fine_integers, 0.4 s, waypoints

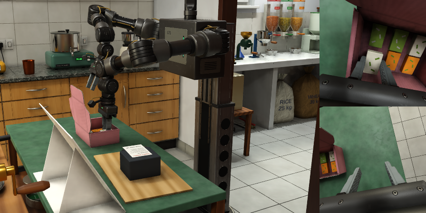R 491 -263 186, 42 0 -91, 0 -100 0, 60. L 532 70 52, 7 0 -100, 1 -100 0, 35. Base. Camera 1121 1677 618, -46 -85 -26, -88 47 0
49093,-26274,18617,-30654,14,-6777,6003,53235,6973,5187,31395,120,1051,3505,0,0,0

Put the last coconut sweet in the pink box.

49088,-26229,18635,-30659,14,-6780,6003,53742,7065,1982,31442,113,1163,5005,3,0,-4
